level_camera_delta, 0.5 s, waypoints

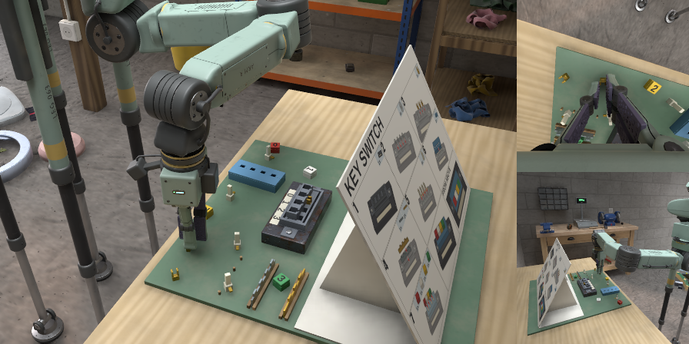R -111 600 650, -1 100 0, 12 0 99, 10. Base. Camera 642, 0 59 81, 100 1 0

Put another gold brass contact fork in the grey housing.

R514459504500503500490 B500500500
